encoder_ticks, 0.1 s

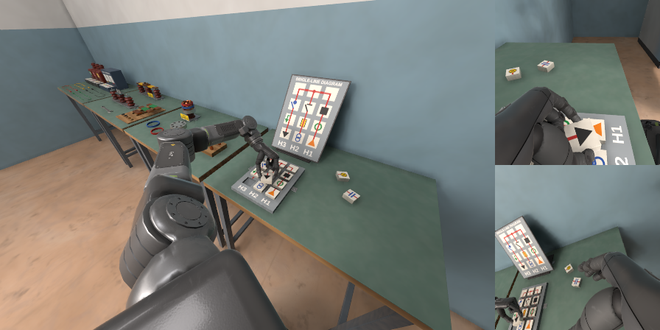R joints 73 41 -35 108 -90 73 -100, 460 -60 373, -22 87 -45, 97 14 -20, 96, tips 15 -12 123, 21 106 124, 4 106 125, -13 107 122, -28 104 102. L joints 52 77 -57 69 137 -86 -53, 373 444 80, -38 -43 -82, -68 73 -7, 24, tips 16 -20 124, 16 -73 125, 6 -45 62, -10 -43 56, -22 -42 51. Torso joints 296. Base. Head 57 39. Camera 57 74 547, 40 65 -64, 84 -54 -3
2884,2511,1648,3272,1027,2879,912,96,15,-12,123,21,106,124,4,106,125,-13,107,122,-28,104,102,2637,2928,1396,2838,3606,1066,1449,24,16,-20,124,16,-73,125,6,-45,62,-10,-43,56,-22,-42,51,296,0,0,2048,2699,2491

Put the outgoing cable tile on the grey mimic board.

2884,2511,1648,3271,1027,2879,912,96,15,-12,123,21,106,124,4,106,125,-13,107,122,-28,104,102,2662,2904,1403,2763,3554,940,1335,9,18,-39,120,18,-56,121,6,-45,62,-11,-43,56,-21,-42,51,296,0,0,2048,2698,2491
